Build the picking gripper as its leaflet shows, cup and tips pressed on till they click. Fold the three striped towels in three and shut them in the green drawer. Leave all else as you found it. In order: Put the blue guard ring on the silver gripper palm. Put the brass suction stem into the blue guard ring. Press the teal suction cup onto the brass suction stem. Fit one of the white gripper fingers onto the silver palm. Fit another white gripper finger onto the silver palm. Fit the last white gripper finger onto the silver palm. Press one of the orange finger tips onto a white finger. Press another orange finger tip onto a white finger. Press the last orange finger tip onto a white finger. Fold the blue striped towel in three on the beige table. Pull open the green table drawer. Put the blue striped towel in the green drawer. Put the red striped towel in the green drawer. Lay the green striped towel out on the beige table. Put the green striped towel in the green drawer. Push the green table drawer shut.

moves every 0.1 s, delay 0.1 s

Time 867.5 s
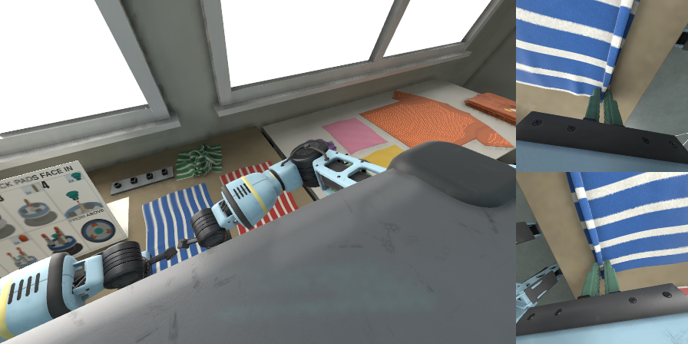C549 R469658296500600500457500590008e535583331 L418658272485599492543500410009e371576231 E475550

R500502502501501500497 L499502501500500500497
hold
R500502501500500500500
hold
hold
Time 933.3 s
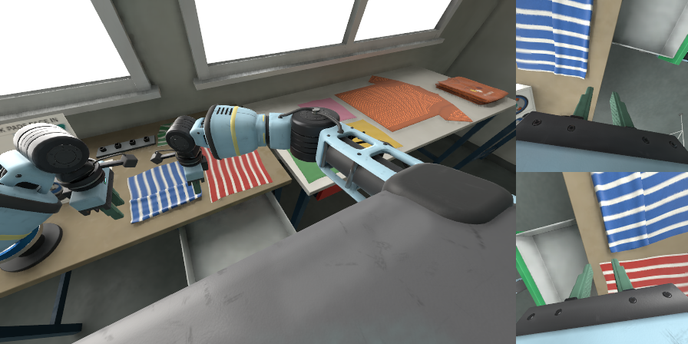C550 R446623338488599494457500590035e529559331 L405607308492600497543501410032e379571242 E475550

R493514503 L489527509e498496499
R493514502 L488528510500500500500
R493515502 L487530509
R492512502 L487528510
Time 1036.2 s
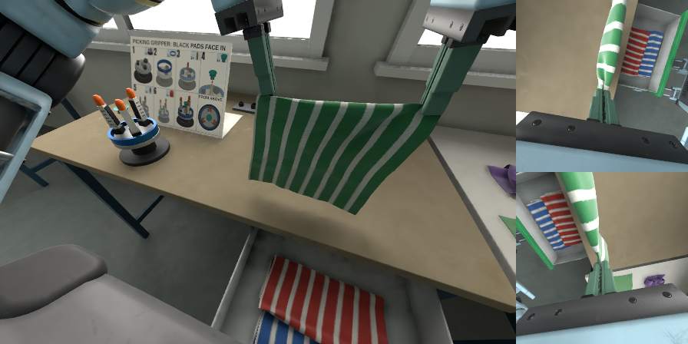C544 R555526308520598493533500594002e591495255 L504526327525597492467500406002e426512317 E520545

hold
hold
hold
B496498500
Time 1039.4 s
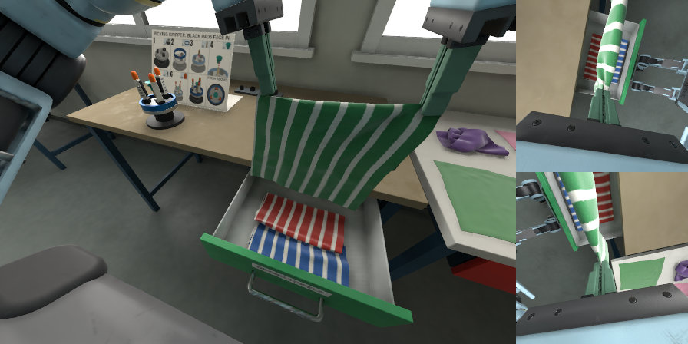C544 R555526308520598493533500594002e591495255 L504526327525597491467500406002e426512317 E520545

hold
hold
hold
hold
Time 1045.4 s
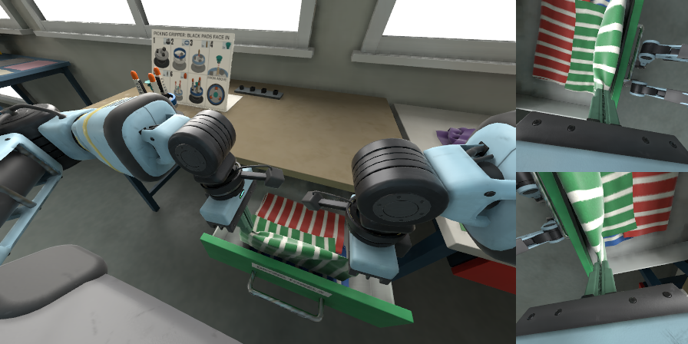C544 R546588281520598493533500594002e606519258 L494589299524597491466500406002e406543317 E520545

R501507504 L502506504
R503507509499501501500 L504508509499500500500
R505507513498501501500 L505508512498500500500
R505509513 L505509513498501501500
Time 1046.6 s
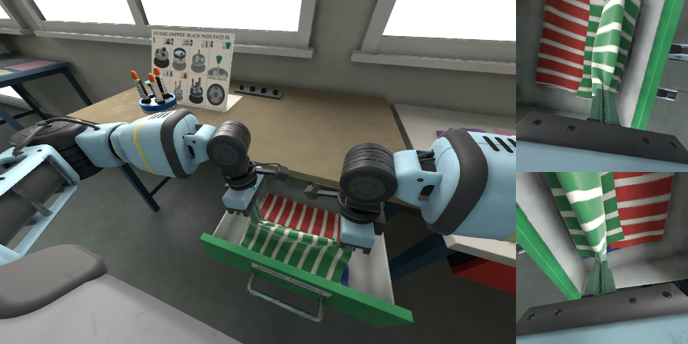C544 R550601294517598487535507594002e604528262 L499601312522596485465494407002e410550318 E520545

R504513510498500501500 L504513511498501501500
R504513511498500501500 L504513511
R504513511498501501500 L504512511498501500500
R504512511 L504512511498501501500
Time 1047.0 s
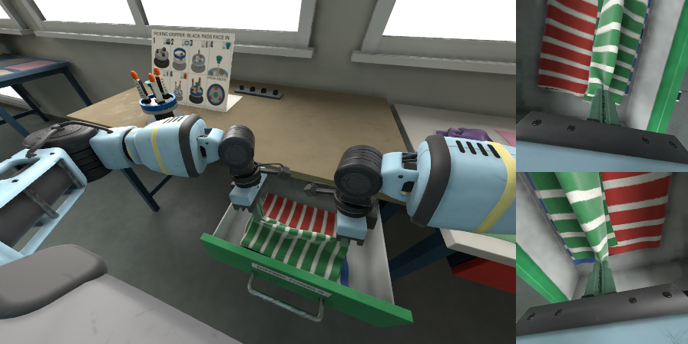C544 R552606299516597483535510593002e603532264 L501607317521596482464491407002e413552319 E520545

R504512511499500501500 L504512511499500501500
R504511510498500501500 L503511510499500501500
R503509508 L503509508
R502507506 L503507506499500500500
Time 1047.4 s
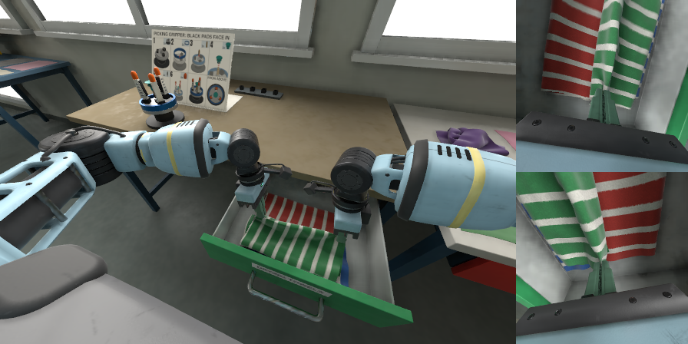C544 R554612304515597481536513593002e601536265 L502612322520596480464488408002e416555319 E520545

R502504504 L502504504
R501502502 L501502502
L500500501
R500500500499500500500
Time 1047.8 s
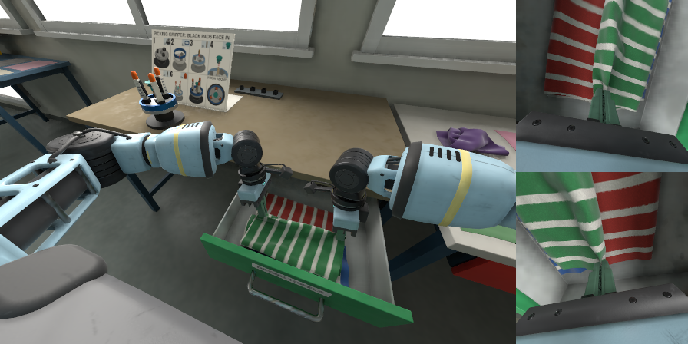C544 R554614306515597481536513593002e600538266 L503614324520596479464487408002e417556319 E520545

hold
hold
R500500502 L501501502
R501500503 L502501504
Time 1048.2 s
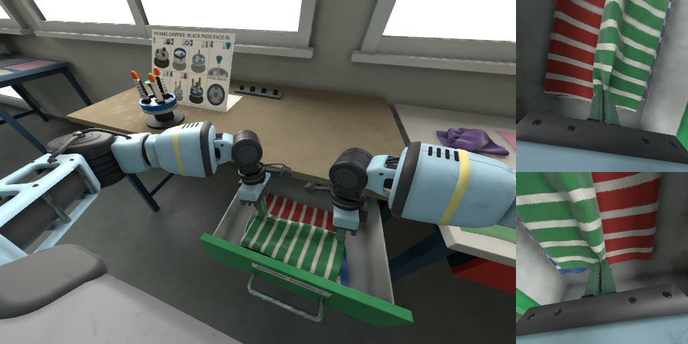C544 R554614306515597480535514592002e600538266 L503614324520596479464487408002e417556319 E520545

R501501504 L502501504
R502501503500501500514 L502500504500501500515
R501500502501500500507 L501500503500500500508
R501500502501500500508 L500500502500500500513
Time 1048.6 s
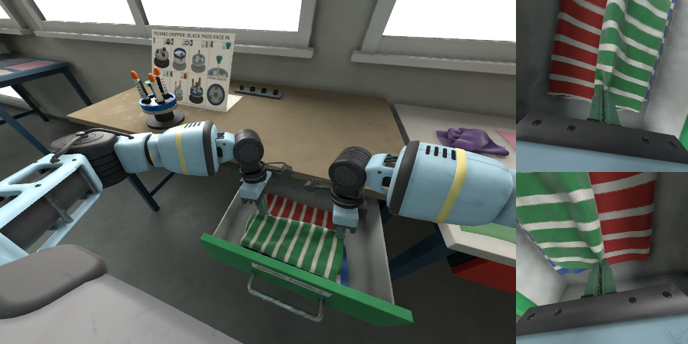C544 R555614307515597480536514592009e600538267 L504614326520596479463487408005e419556319 E520545

R500500501501500500500 L500500501501500500500
R500500501501500499513 L500500501501499499510
R501500503502499499500 L501500503503499499500
R502499504504499499505e501494499 L501500504504499499505
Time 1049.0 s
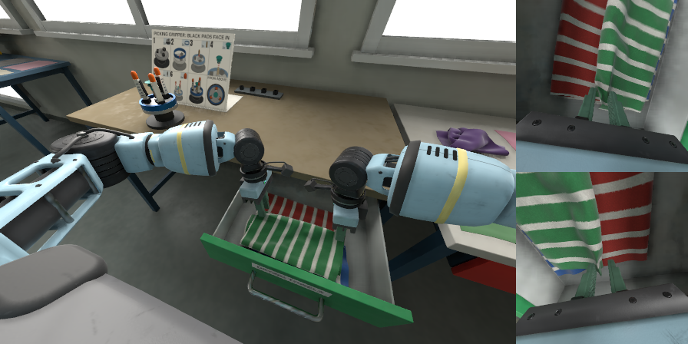C544 R555614308515597481536512593022e600538267 L504614326520596480464488408023e418556319 E520545

R502499504505499498500 L502500504504499498500
R502499505504499498505 L502499504504499498504
R501500505504499499500 L502499504504499499500
R502499504504499499500 L502499505504499499500
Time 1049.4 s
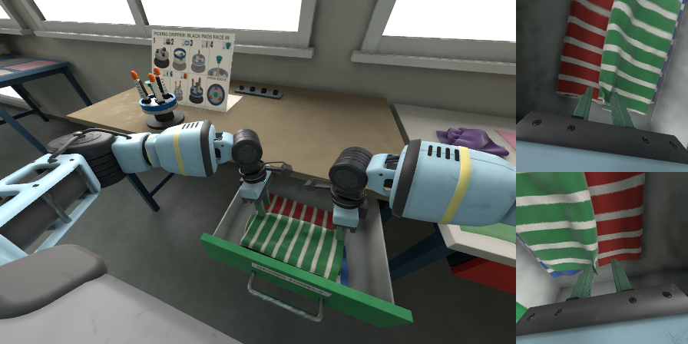C544 R556614310518598488534506594032e600536266 L505614328523596486465494406032e417556319 E520545

R502496503504499498500 L501496504504499499500
R501492502503500498500 L500492502503499499500
R500490502503499499500 L500490502503499498500e496493500
R500489501503499499500 L500489501503499499503e498490501
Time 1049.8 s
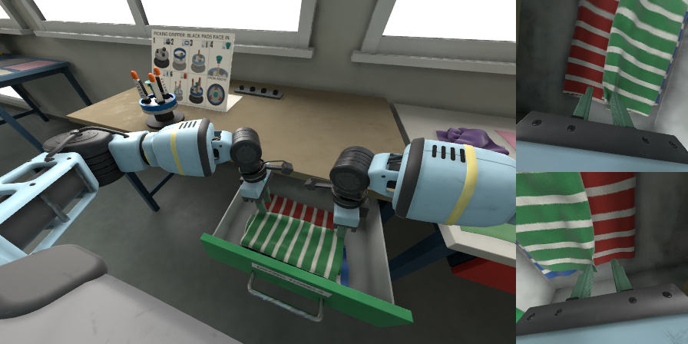C544 R556612311520598493534500594032e600535266 L505612330524597492467500406032e417555319 E520545

R500484499 L500484499
R499478497501500500500 L499478496501500499500
R498474496 L498474495501500499500
R498474495501500500500e502483495 L498474495e498495500
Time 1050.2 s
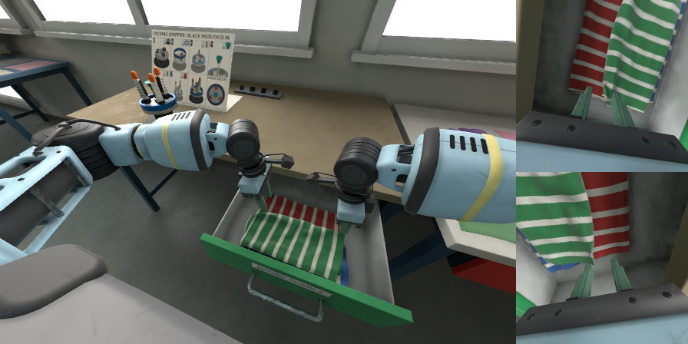C544 R556605311521598497533496594032e602531264 L505605329526596495467504406035e415551319 E520545

R499474496 L498475495501500500500e497487500
R498477496 L498478495
R498486497 L499485498
R500496499 L500496499
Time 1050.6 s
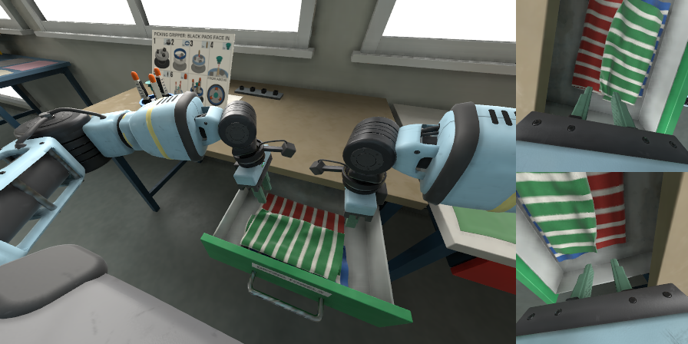C544 R556594309521598498533495594032e603524262 L504594328526596497468506406035e414546320 E520545

hold
hold
R497508496498500501493 L499498499500500500503
R494516493497500503500 L497496498500500500509
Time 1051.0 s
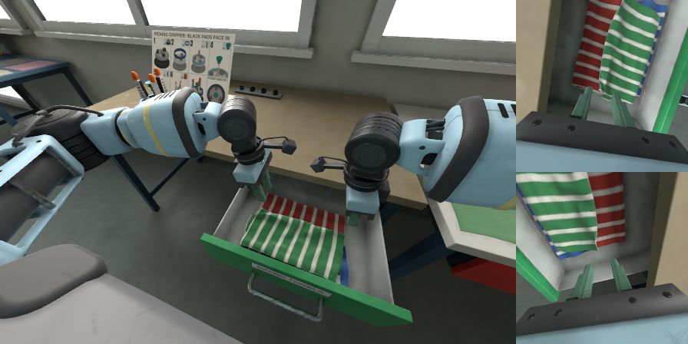C544 R556593309521598498533495594032e603524262 L504593327526596496468505406035e414545320 E520545

R493519492496501504500 L494493498500500501500
R493519491496501504493 L492490497500500501509
R492519491496501504500 L490487496501500501500
R493518492496501504493 L489486495501500501510
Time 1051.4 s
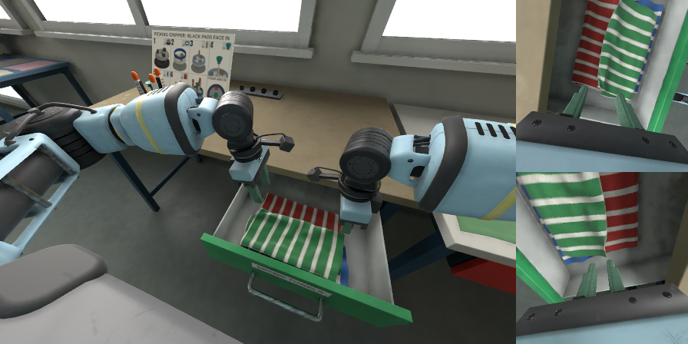C544 R553601305516598492534503594018e603529263 L502590326525597496468505406053e412544319 E520545

R495517495 L489485494500499502500
R498515498500500501496 L488484494500500502509
R499513500e498504502 L488484495
R499513501500500501497 L488485495500500501510
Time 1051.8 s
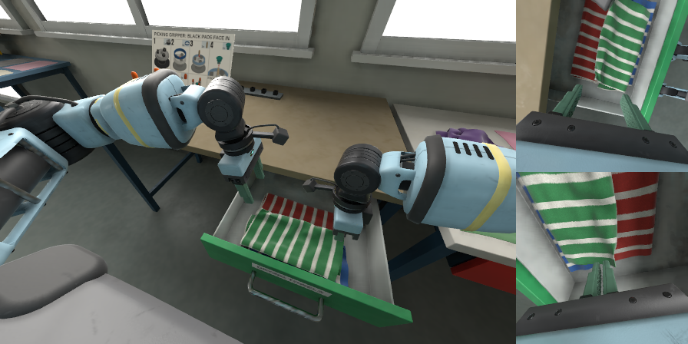C544 R550608303512599488534507594005e603534264 L497583324523597497468505405072e408541318 E520545

R499513502 L488485494500500502500
R500513501 L489485494501500502509
R501509504501500500500 L489485495
R503504508502500500500 L488485495500500501510e493489496
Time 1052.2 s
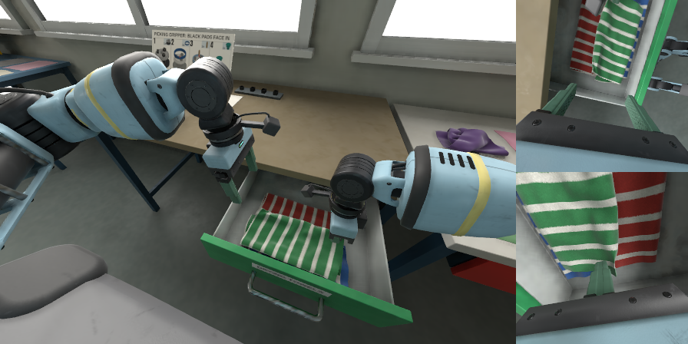C544 R550614303511599488534507594000e602537265 L492576321521598498468505406091e405537317 E520545

R504501510503500499500 L488484495500500502500
R504501510503500499500 L489485494500500502507
R503501510 L490487495
R503502509502499499500 L491489496501500501500
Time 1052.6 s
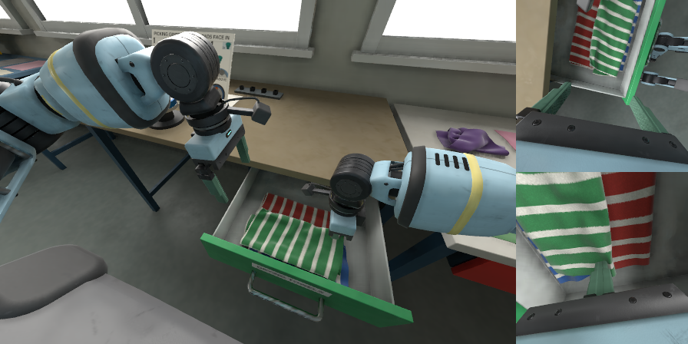C544 R552615307512599492534504594000e602537265 L487569318519598498468505406108e401533315 E520545

R504502509 L494492497
R504500509503500499500 L497495499500500501500
R502493508505500499500 L499498500
R501485504505499498500e501485498
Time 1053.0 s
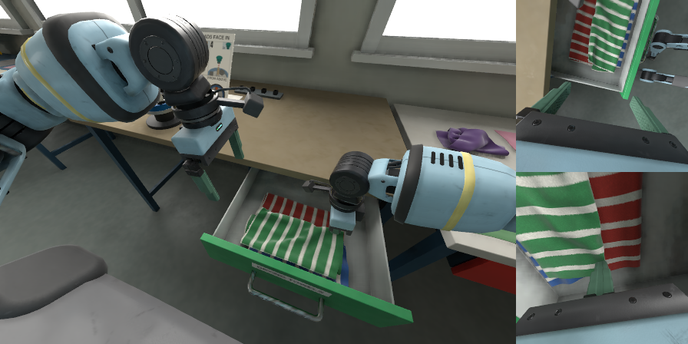C544 R553615311513599495534500594000e601538265 L484565317518598499467505406108e400531314 E520545

R498479497504499499500
R494476490
R493476487501500501500 L500500500
R492476487502500501500
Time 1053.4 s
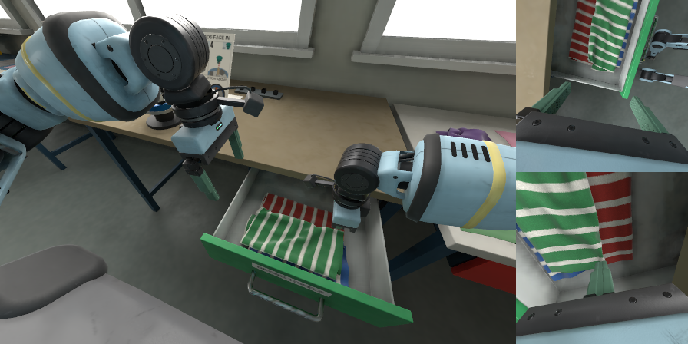C544 R552607310514599501533494594000e603532264 L484565317518598499467505406108e400531314 E520545

R492476487
R492475487501500500500
R492476487501500501500
R493478489501500501500e502484494
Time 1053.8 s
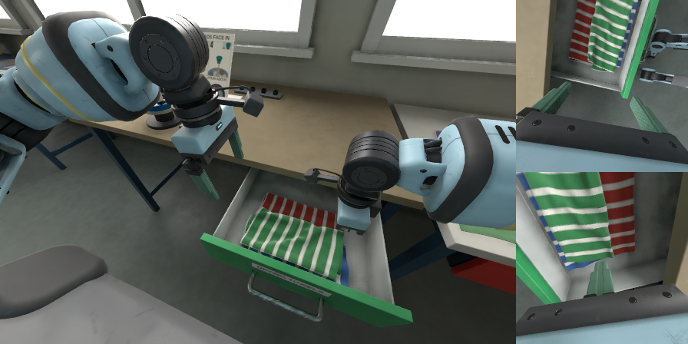C544 R549596304514599504533492594000e605526261 L484565317518598499467505406108e400531314 E520545

R496487493
R499496497
hold
hold
